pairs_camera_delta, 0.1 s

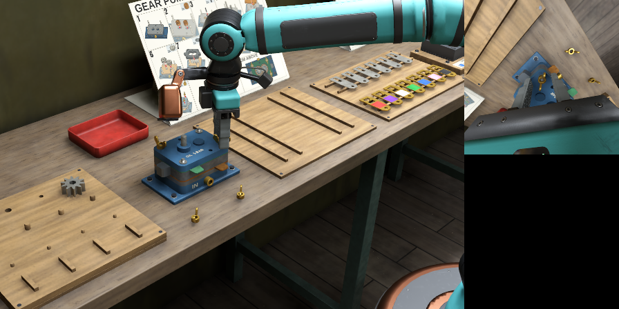R -22 -36 1383, -3 85 53, 22 52 -82, 38. Camera 795, 3 -85 -53

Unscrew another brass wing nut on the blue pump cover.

position x=+0 y=+0 z=-9 rotation rx=+0.0 ry=-0.5 rz=-0.3
